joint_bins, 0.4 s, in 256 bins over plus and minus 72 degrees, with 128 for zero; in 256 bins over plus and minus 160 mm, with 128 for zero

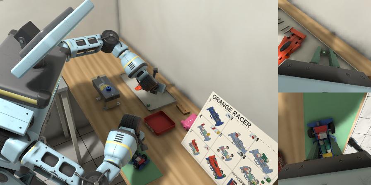R joints 82 21 -73 99 -119 98 110, 456 -64 22, 1 0 -100, -62 -78 -1, 39. L joints 108 43 -117 84 -139 77 121, 606 435 23, 38 64 -67, 86 -52 -1, 25. Torso joints 431. Base. Camera 517 -883 1039, -3 78 -62, 100 2 -2

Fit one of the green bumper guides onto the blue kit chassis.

128 128 128 128 128 128 128 68 127 128 128 127 128 127 128 33 128 128 128 128
